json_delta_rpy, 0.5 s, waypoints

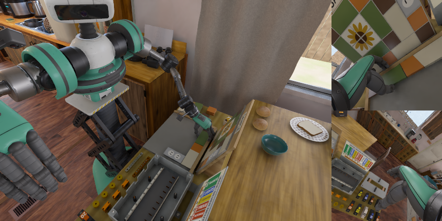R 408 -435 1291, 0 -1 -100, 100 0 0, 96, tips 15 -12 123, 21 106 124, 4 106 125, -13 107 122, -28 104 102. L 541 177 836, 17 1 -99, -99 0 -17, 54, tips 14 -12 124, 24 -81 125, 7 -81 126, -10 -40 66, -21 -39 59. Base. Camera 680 -458 1556, -39 64 -66, 85 53 2

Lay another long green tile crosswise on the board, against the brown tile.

{"right": {"position": {"x": 0.6, "y": -0.1, "z": 0.6}, "rotation": {"roll": 0.3, "pitch": 0.2, "yaw": 0.0}}, "left": {"position": {"x": -15.8, "y": 14.0, "z": 17.0}, "grip": 0.55, "thumb": {"thumb_x": 0.9, "thumb_y": 0.2, "thumb_z": 0.0}, "index": {"index_x": 0.0, "index_y": -1.1, "index_z": 0.0}, "middle": {"middle_x": 0.0, "middle_y": -1.1, "middle_z": 0.0}, "ring": {"ring_x": 0.0, "ring_y": 0.1, "ring_z": -0.7}, "little": {"little_x": -0.6, "little_y": -0.1, "little_z": -0.4}}}
